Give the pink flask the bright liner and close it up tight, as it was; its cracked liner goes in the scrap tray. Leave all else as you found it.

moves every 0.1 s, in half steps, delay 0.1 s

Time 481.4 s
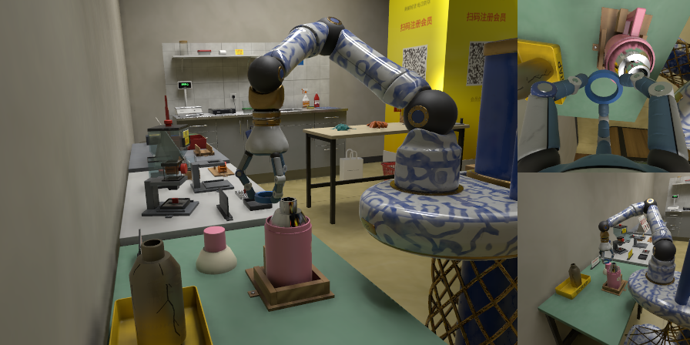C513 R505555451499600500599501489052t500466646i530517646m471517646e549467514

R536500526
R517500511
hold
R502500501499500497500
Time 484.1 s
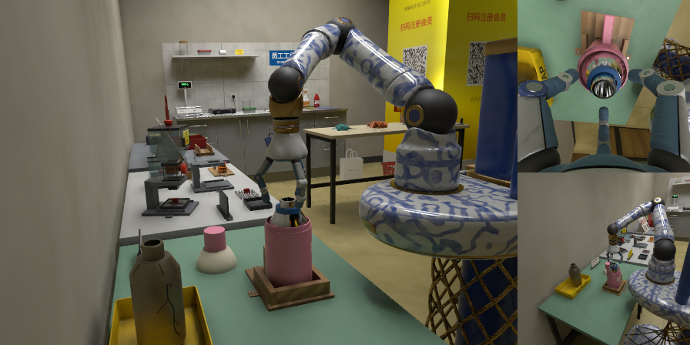C513 R514559458500600500599500488086t500449646i544525646m456525646e557467521

R457470531t500487500i512507500m488507500e503508508
R443488540e491516509
R437498544502500501500e485520508
R433500546
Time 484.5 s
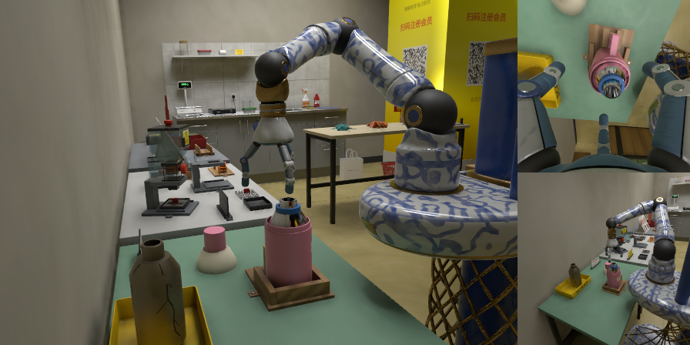C513 R505552464501600499599499489122t500431646i560535647m440534647e558467522

R434500549
R435506547
R436512545
R437524544
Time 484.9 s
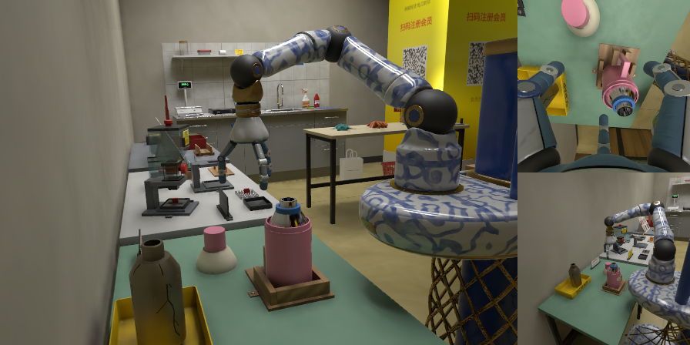C513 R492552474501600500599499489124t500430646i561535646m440535647e554473524

R440534541
R449546537e470544505
R454556532
R457564530
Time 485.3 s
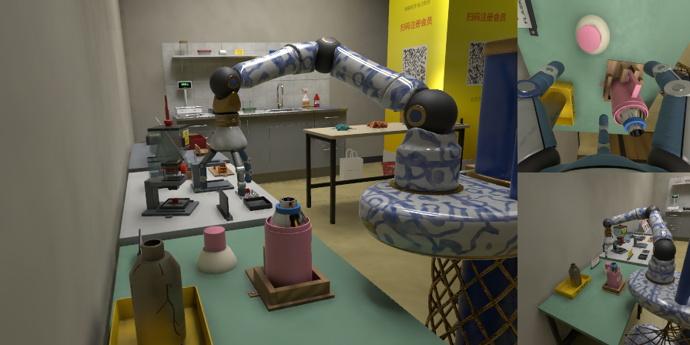C513 R479559483501600500599499489124t500430646i561535646m440535647e547480524

R462566525
R466568523
R467564524
R475550518e484540501
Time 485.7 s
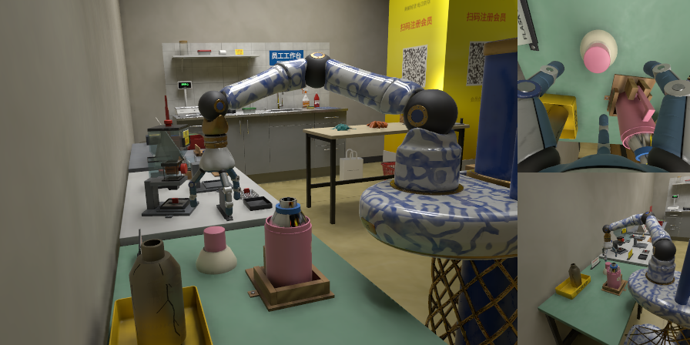C513 R470575490501600500599499488124t500430646i561535646m440535647e540492523

R483532511
R493514505
R497504501
hold
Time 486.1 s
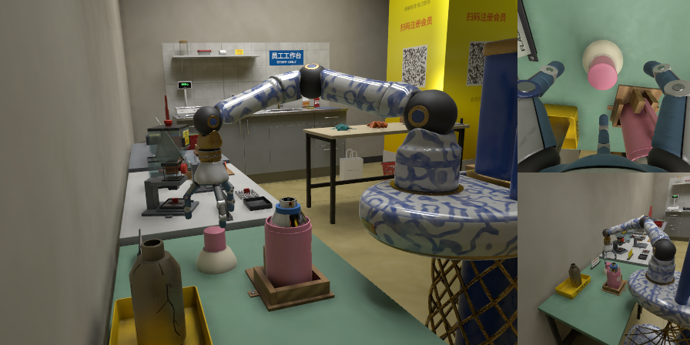C513 R467581492500600500599500488124t500430646i561535646m440535647e538496523

hold
hold
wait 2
R498514499
R496532498
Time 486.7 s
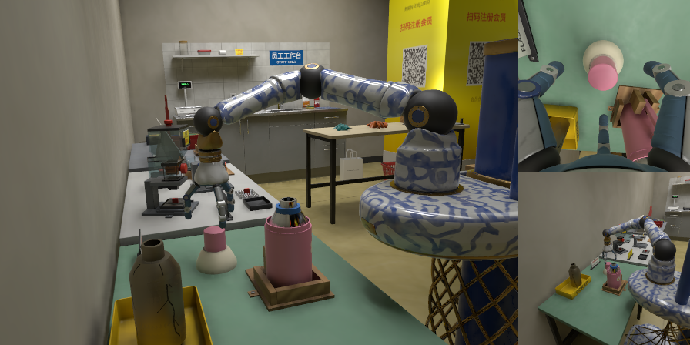C513 R467581492500600500599500488124t500430646i561535646m440535647e538496523

R496552498
R499568497
R501576498e488546501
R500576500
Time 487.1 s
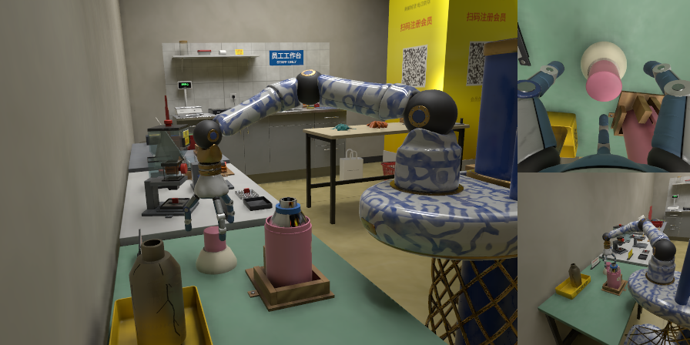C513 R466592492500600500599500488124t500430646i561535646m440535647e536501523

R500576500499498502500
R500574500
R500558500
R500540500t500505500i497498500m503499500
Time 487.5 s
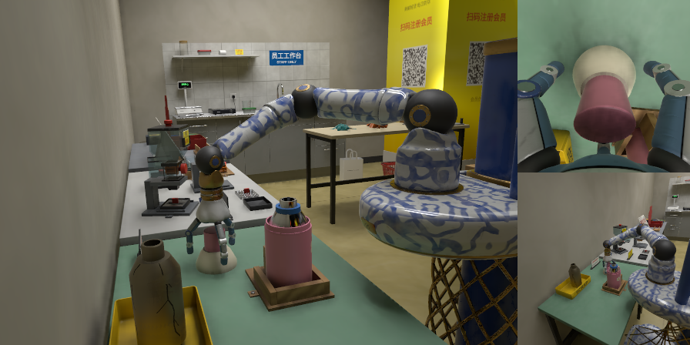C513 R466608492500600500599500489124t500430646i561535646m440535647e533511522

R502520501500502500500t500511500i492496500m507496500
R500506500t500513500i489494500m510494500e503512504
Ri501501500m510494500e504508505
Rt500497501i497497501m504498501
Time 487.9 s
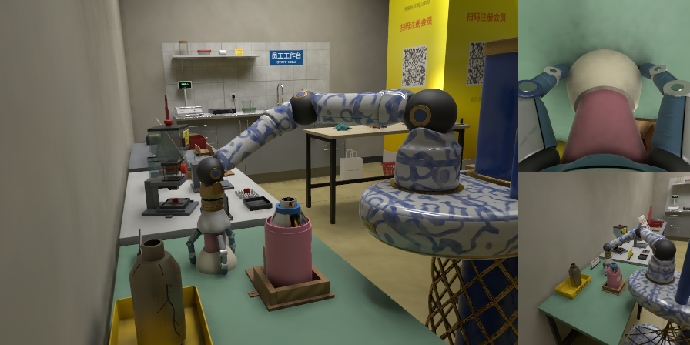C513 R466614492500600500599500488109t500439646i554532646m445532646e533515521

Rt500504501i486491501m512492501
Rt500512501i476486499m520487500
Rt500517500i477488499m522488499
hold
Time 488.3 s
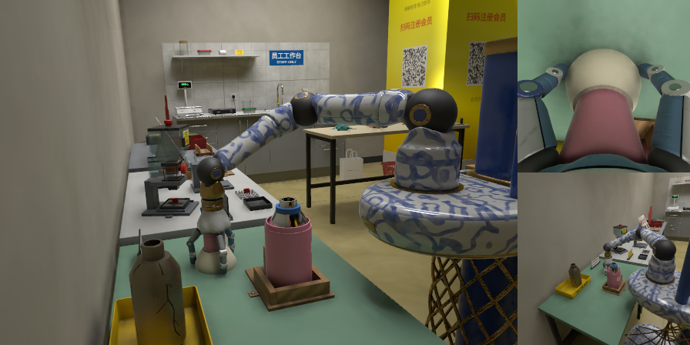C513 R466614492500600500599500488107t500437647i553530647m447530647e533515522

R500498500
R500484500m522488499
R501466498i479488499
R506438497
R510410494
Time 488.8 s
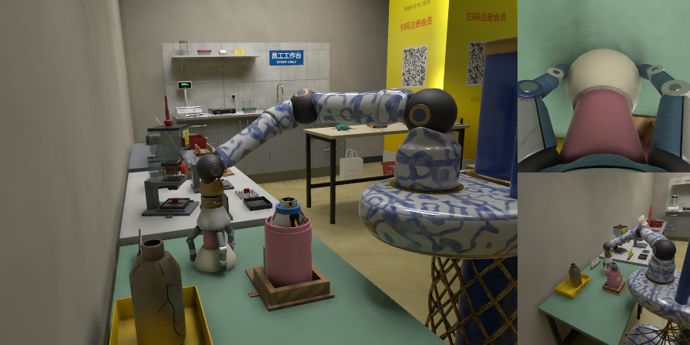C513 R466611492500600500599500488106t500438647i553530647m447530647e533513522

R518396487e523438512
R524394483
R529394479
R532392478
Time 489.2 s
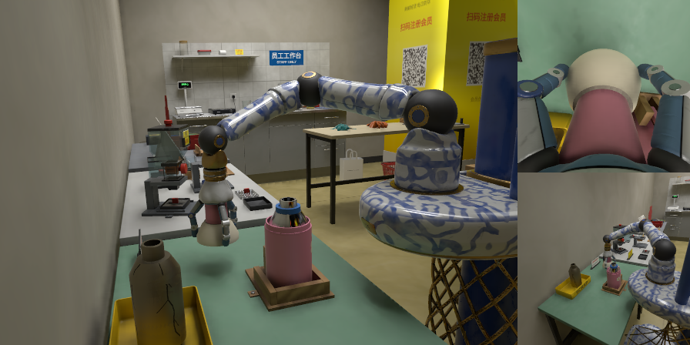C513 R470590489499600500599501488106t500438647i553530647m447530647e538500524

R533394476i479488499m521487499e530436500
R536398474e530442498
R543402469e533442497
R552410461e534444495
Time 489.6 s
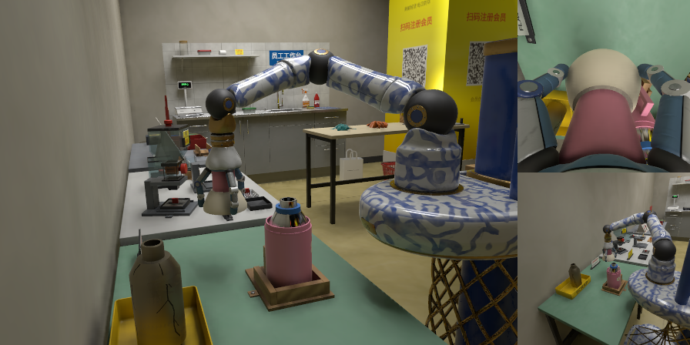C513 R477568484499600500599501489106t500438647i553529647m447530647e545485524

R566432451
R580456442
R588478435
R591492434
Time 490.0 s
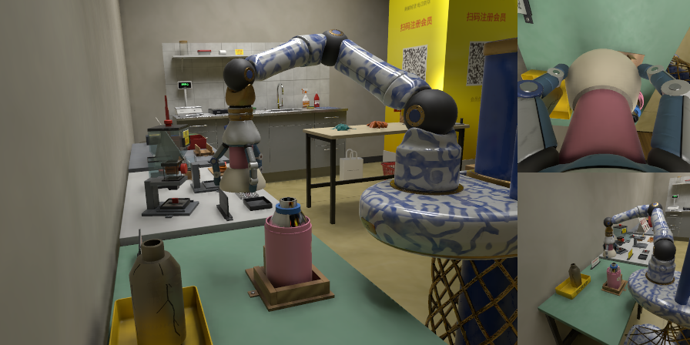C513 R493552472499600500599501489106t500438647i553529647m447530647e555471523

R588498435e519474490
R581498441e512480490
R562500455i480487499m521487499
R539500473
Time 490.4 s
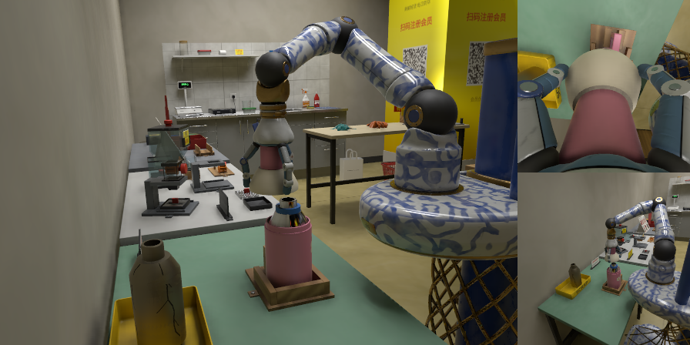C513 R509552460499600501599501489106t500438647i553529647m447530647e558466521

R518500487
hold
hold
hold
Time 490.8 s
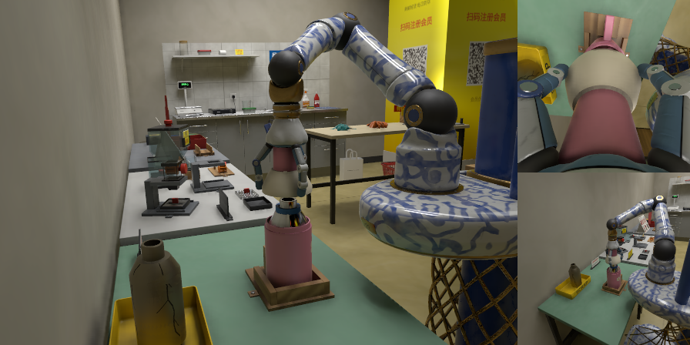C513 R514552457500600500599500489106t500438647i553529647m447530647e559464520

hold
hold
Rm520486499
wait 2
R500510500
R501524503
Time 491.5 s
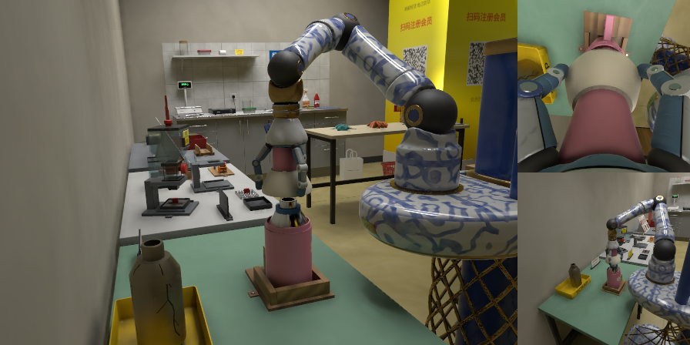C513 R514552457500600500599500489106t500437647i553529647m447529647e558464520

R501542503
R502554501
R503556499
R502552501
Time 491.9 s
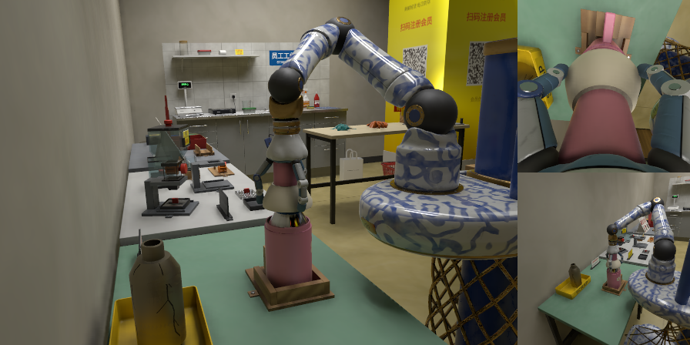C513 R514562457500600500599500489106t500437647i553529647m447529647e555467520

R502540501
R500526500
R500518500
R500516500i481486499m520486499
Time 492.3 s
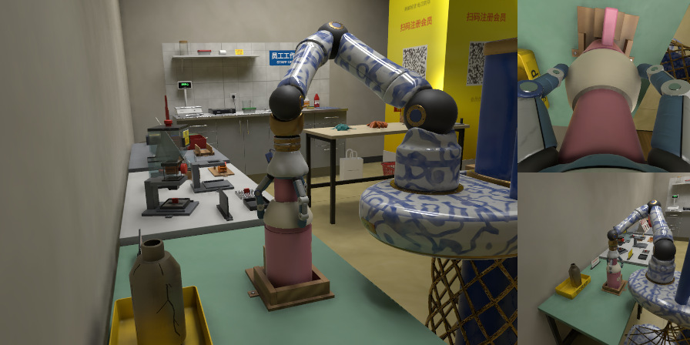C513 R514570457500600500599500489106t500437647i553529647m447529647e551470519

hold
hold
hold
hold
R500502500500524500500e499500497
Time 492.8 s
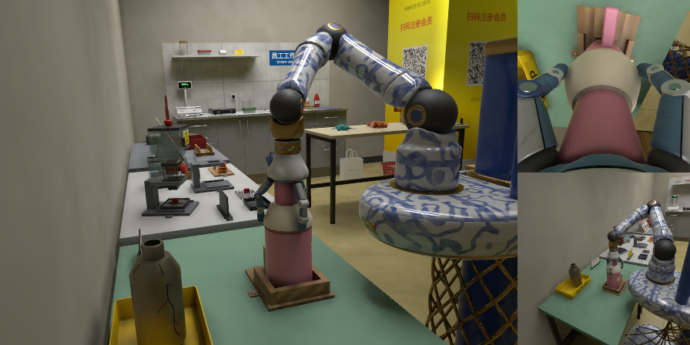C513 R514572457500600500599500488106t500437647i553528647m447529647e550471519

R500502500500554500500
R500502500500580500500
R500502500501596498500
R500502500499604497500e505472473
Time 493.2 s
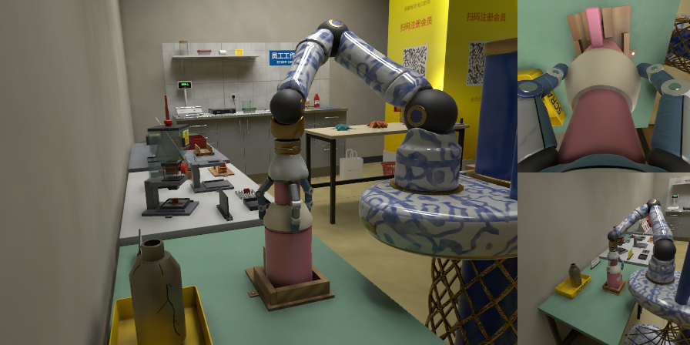C513 R514572457500600500585500448106t500437647i553528647m447529647e551466515

R500502500500606500500
R502502501500606500500i480488499m519485499e505470469
R502502501500606500500
R501502503498606499500
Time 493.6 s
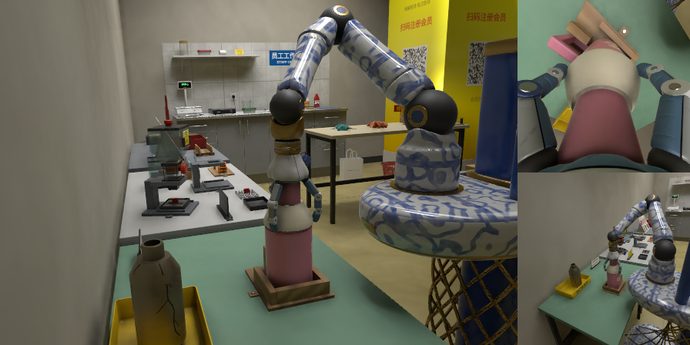C513 R514572457500600500534500406106t500436647i553528647m447528647e552461510

R502502501498606499500
R502502501500606500500e506474463
R502502501500606500500
R502500501498606499500i482487499
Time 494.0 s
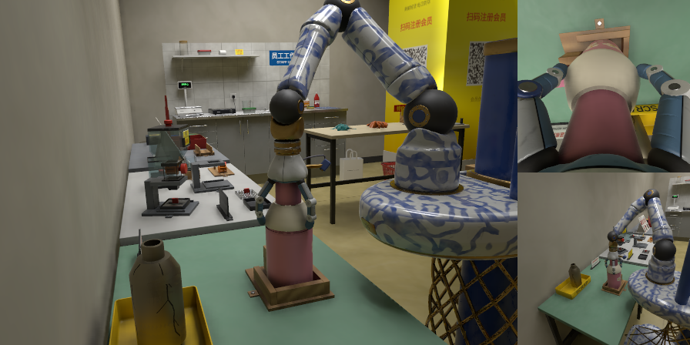C513 R514572457500600500458500409106t500436647i552528647m446528647e554454502

R502500501498606499500
R502502501500606500500e504480462
R504500502500606500500
R504500502500606500500
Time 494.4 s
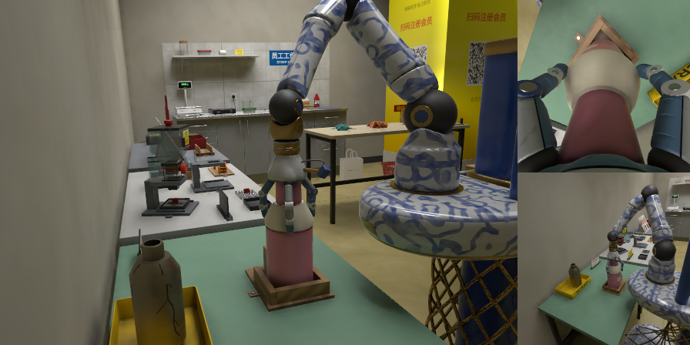C513 R514572457500600500407500464106t500437647i552528647m446528647e555449493

R504500502500606500500
R503500499500606500500e504488466
R503500499500604500500
R502500501500604500500
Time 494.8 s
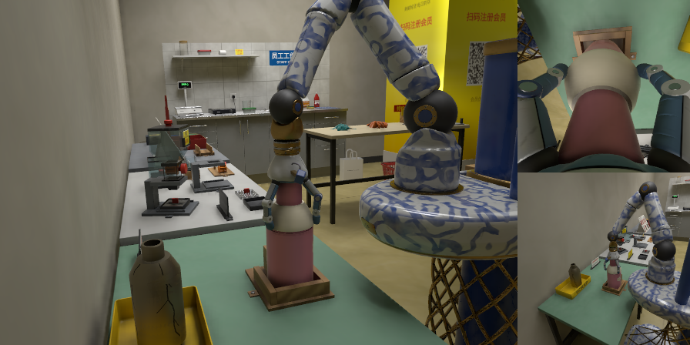C513 R514572457500600500408500540106t500437647i552528647m446528647e556446485

R503500499502606501500i482486499
R503500499502606501500e505492469
R503500499500606500500
R503500499500606500500
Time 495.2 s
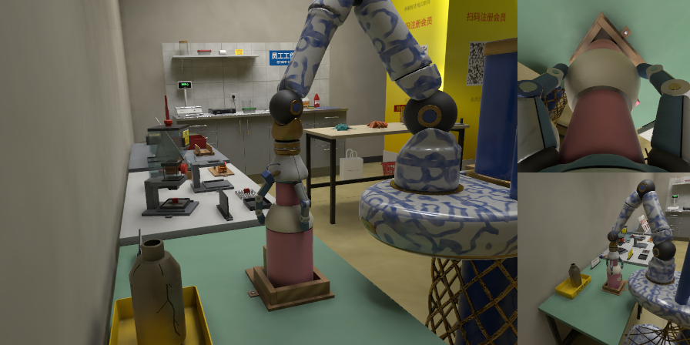C513 R514572457500600500462500593106t500437647i553528647m446528647e557444478

R501498498502606501500
R501498498502604501500
R501500498502602501500e502496479
R501498498500588500500
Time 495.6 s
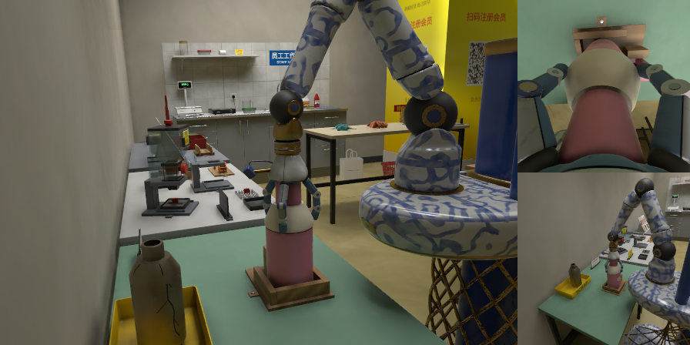C513 R514572457500600500538500593106t500437647i553528647m446528647e558443472

R498498499500568500500t500513501i486490500m514489500
R498500499502538501500t500504500i495497500m505496500
R498498499502514501500t500499500i501500500m499500500
R500494500t500499500i501501500m499501500
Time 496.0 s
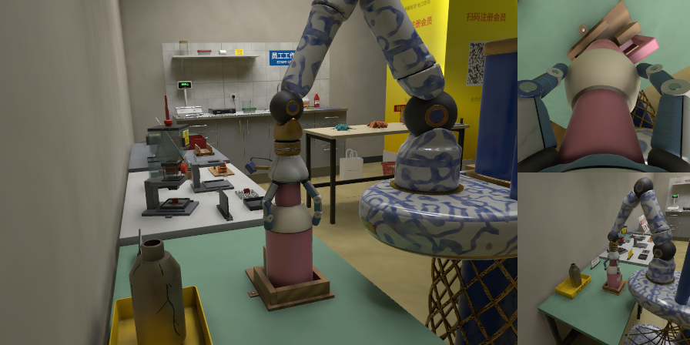C513 R514573457500600500578500563107t500436647i553528647m446529647e558442470

R500492500t500498500i501501500m498501500
R500492500t500498500i502501500
Rt500495500i505503500m496503500
Rt500494500i506505500m495504500
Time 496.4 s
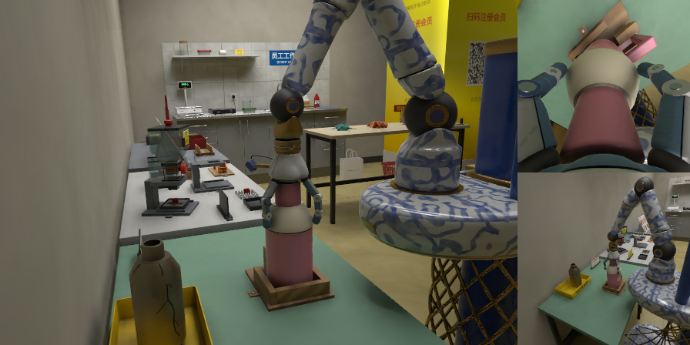C513 R514571457500600500578500562112t500434647i555529647m444530647e559442469

Rt500496500m496504500
Rt500499500i502503500
R500500500500498500500m499502500
R500500500500476500500
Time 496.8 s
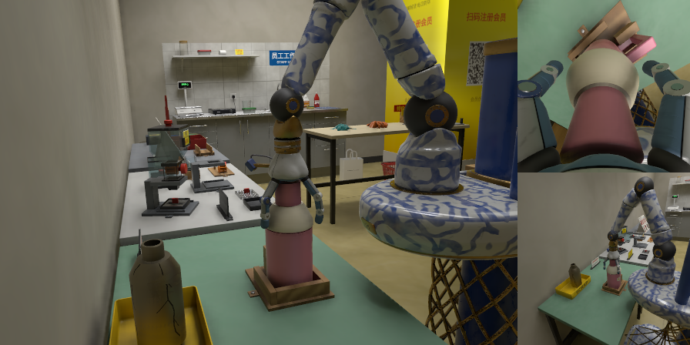C513 R514571457500600500578500562124t500429647i561534647m440534647e559442469

R500500500500448500500
R502500501501422498500
R502500501501404498500
R500500500498394499500
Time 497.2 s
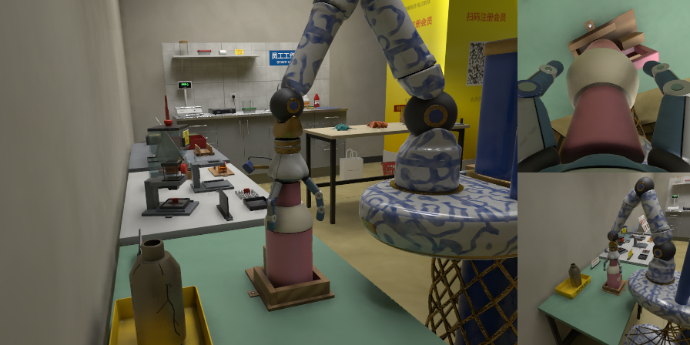C513 R514571457500600500553500585125t500429647i561535647m439535647e559442471

R500500500498392499500e496506534
R500500500500392500500
R498500499500394500500
R499500497498392499500
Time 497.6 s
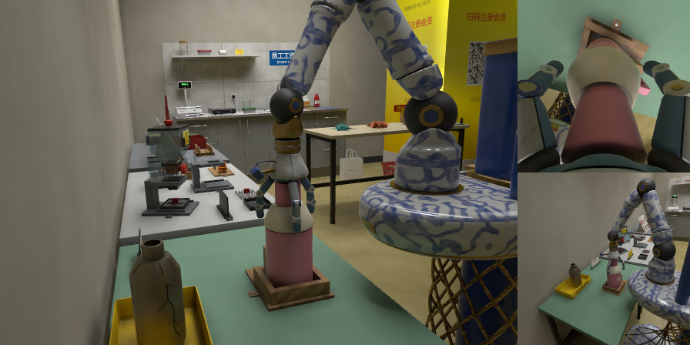C513 R514571457500600500476500597125t500429647i561535647m439535647e558443477

R500500500498392499500e494510537
R500500500500392500500
R500500500500392500500
R500500500500392500500e495516540
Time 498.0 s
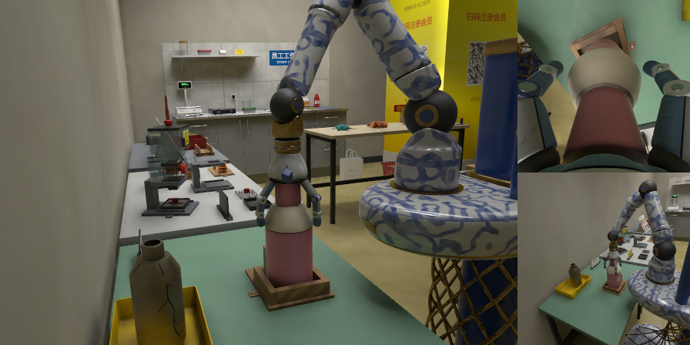C513 R514571457500600500414500550125t500429647i561535647m439535647e557445484

R500500500500394500500
R500500500501394498500
R501500498501392498500
R500500500498392499500e491524547
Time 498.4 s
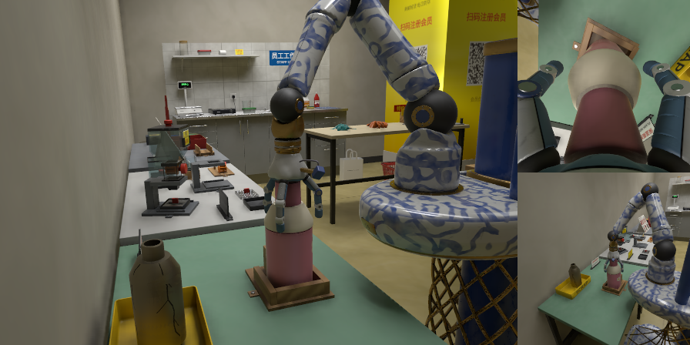C513 R514571457500600500404500473125t500429647i561535647m439535647e556448491

R500500500498394499500
R500500500500394500500e491530547
R501502498500392500500
R500502500500392500500
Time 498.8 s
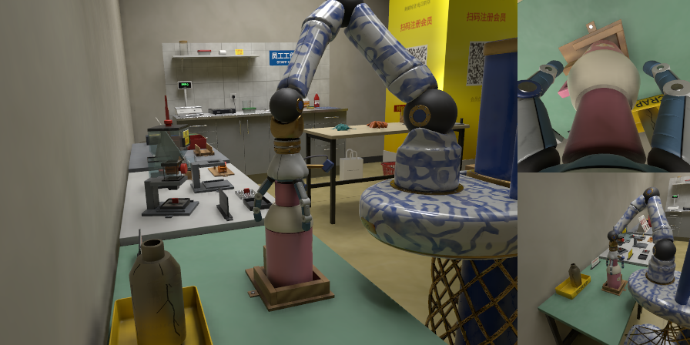C513 R514571457500600500452500412125t500429647i561535647m439535647e554453501

R498502499500394500500t500503500i499500500m501499500
R498502499500410500500t500509500i494497500m506496500e490532536
R500502500500428500500t500512500i490495500m510494500
R500502500500458500500t500510500i490495500m510494500
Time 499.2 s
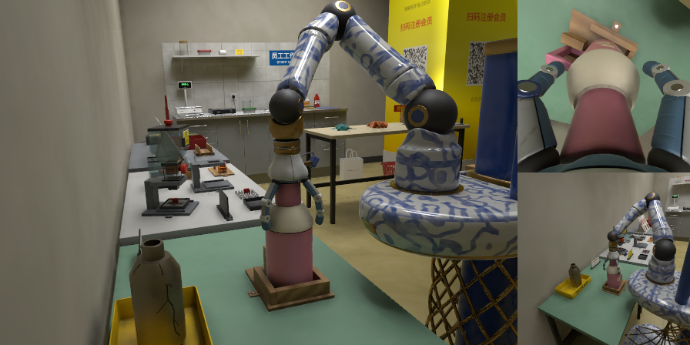C513 R514572457500600500531500405115t500435647i557533647m443533647e552461511

R501504498500484500500t500498500i491495500m510495500
R501504498t500500501i494496501m506497501
Rt500509501i486492500m514492500
Rt500518501i478488500m522489500
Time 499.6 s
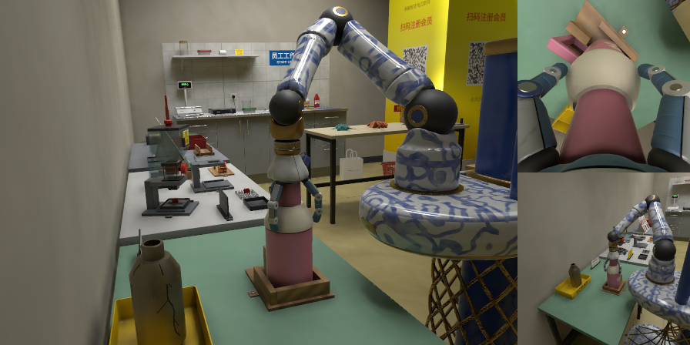C513 R514572457500600500544500410109t500435647i553530647m446530647e552462511

R500502500500504500500i478488499m522489499
R500502500500524500500
R502502501500550500500
R502502501500576500500e504478475
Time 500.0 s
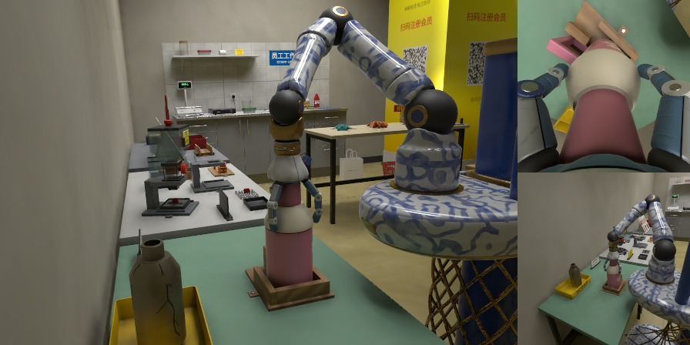C513 R514572457500600500538500407106t500437647i553530647m448529647e552461511

R502502501500596500500i479487499m521488499
R502502501500604500500
R502502501500606500500e505474460
R502502501500606500500
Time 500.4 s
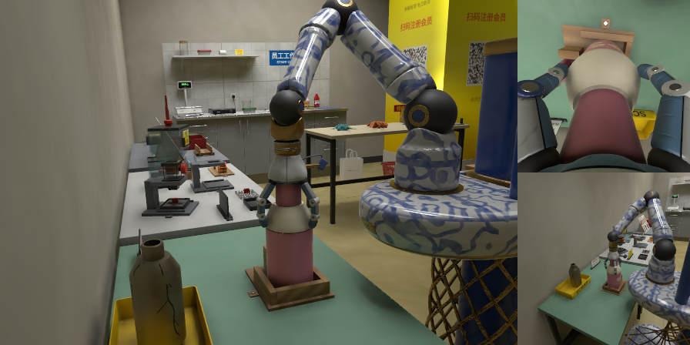C513 R514572457500600500475500403106t500437647i553530647m447529647e553455504

R502502501500606500500
R502502501500606500500
R502502501500606500500e505482464
R502502501500606500500
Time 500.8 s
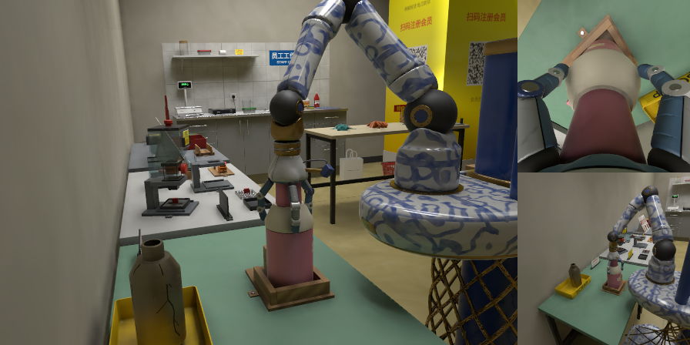C513 R514572457500600500415500447106t500437647i553530647m447529647e555450495

R502502501500606500500
R502502501500606500500
R502502501500604500500
R502502501500604500500e503490468
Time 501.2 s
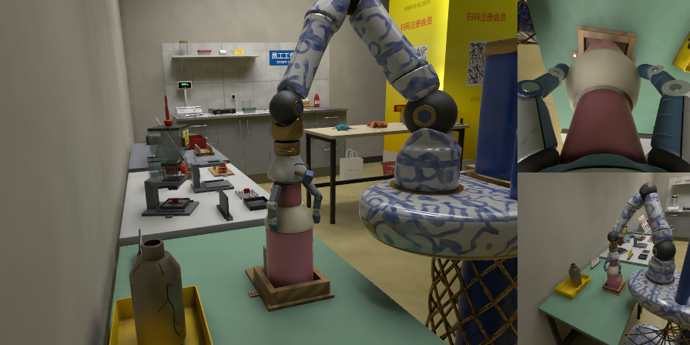C513 R514573457500600500405500531106t500438647i553530647m448530647e556446485

R503502499500606500500
R503502499500606500500
R503502499502606501500
R500502500502606501500e503494472
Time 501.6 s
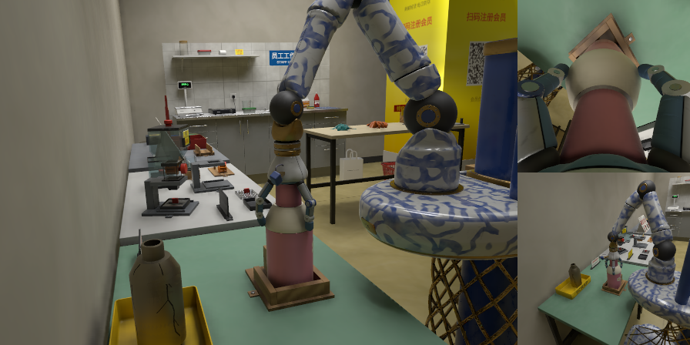C513 R514573457500600500444500583106t500438647i553530647m448530647e557444480

R500500500500606500500
R500500500500604500500t500515500i479486499m520487499
R500502500502602501500
R500502500502588501500
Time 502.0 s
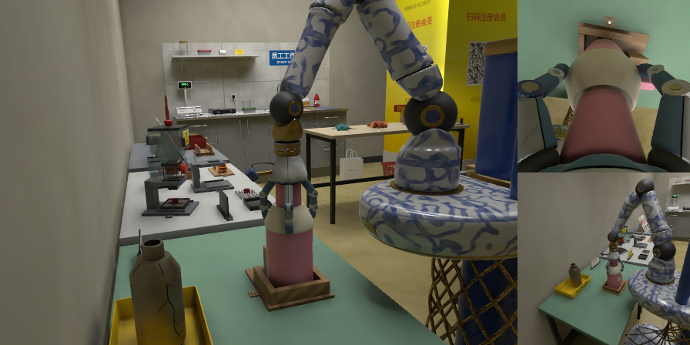C513 R514573457500600500518500598106t500437647i553529647m448530647e557443474

R500500500500570500500
R502500501500544500500t500516500i474492499m514486499
R502500501t500517501i470500500m510479500
Rt500517500i470505500m507475499
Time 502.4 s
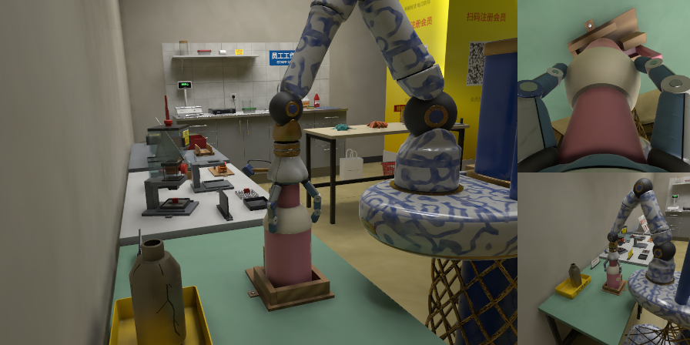C513 R514573457500600500562500579106t500436647i558519646m455536646e558443470

Rt501517500i469506499m507473499
Rt501514501i475503501m507478500
R503500499500510500500t500505501i492499501m504494501
Rt500500501i502497500m500501500
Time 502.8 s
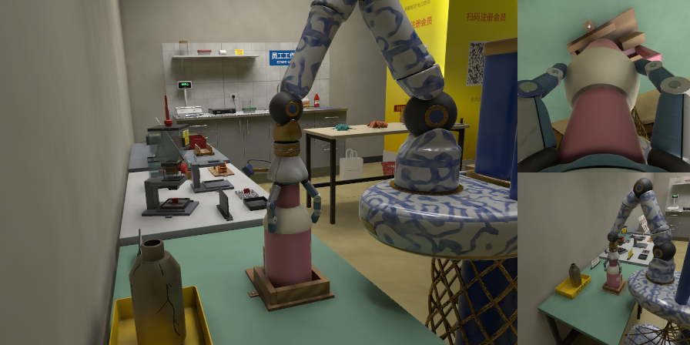C513 R514573457500600500561500579106t500436647i556523647m453535647e558443470

Rt500499500i502498500m499501500
Rt500499500i502500500m498501500
Rt500499500i501501500m498501500
R500498500t500496500i503504500m494502500
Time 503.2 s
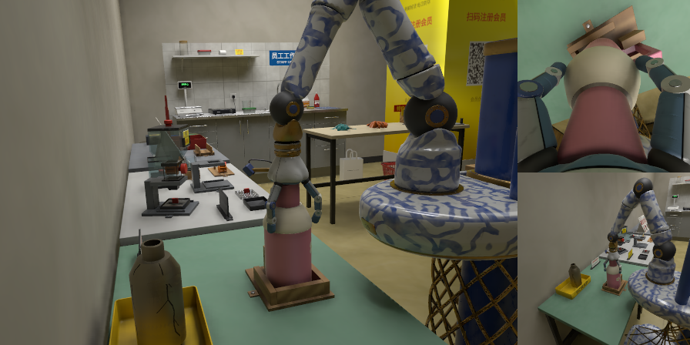C513 R514573457500600500564500577111t500433647i560521647m453537647e558443470

R500486500t500495499i504510500m490501500
R499470502t500497499i501511500m490499500
R499442502t500500499i499508500m493498500
R500414500t500501500i498505500
